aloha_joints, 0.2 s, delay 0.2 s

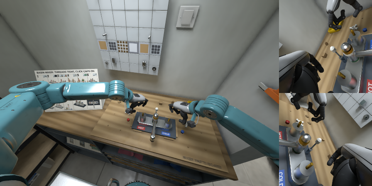R joints 58 40 -60 114 49 -69 25, 484 -105 126, 0 0 -100, 77 63 0, 32, tips 16 14 109, 16 79 110, 6 44 74. L joints 80 45 -87 115 52 -56 40, 483 107 129, 0 0 -100, -79 61 0, 33, tips 16 -14 108, 16 -80 109, 6 -44 74. Torso joints 315. Base. Camera 146 20 577, 72 18 -67, 24 -97 0
[1.393, 0.787, -1.521, 1.999, 0.916, -0.978, 0.695, 0.34, 0.016, -0.014, 0.108, 0.016, -0.080, 0.109, 0.006, -0.044, 0.074, 1.008, 0.695, -1.048, 1.985, 0.851, -1.208, 0.432, 0.34, 0.016, 0.014, 0.109, 0.016, 0.079, 0.110, 0.006, 0.044, 0.074, 0.315, 0.000, 0.000, 0.000]

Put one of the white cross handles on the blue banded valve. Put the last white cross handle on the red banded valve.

[1.303, 0.846, -1.533, 1.914, 0.749, -0.960, 0.898, 0.29, 0.016, -0.017, 0.107, 0.016, -0.077, 0.108, 0.006, -0.044, 0.074, 0.903, 0.786, -1.012, 1.893, 0.747, -1.106, 0.523, 0.29, 0.015, 0.017, 0.107, 0.016, 0.077, 0.108, 0.006, 0.044, 0.074, 0.315, 0.000, 0.000, 0.000]
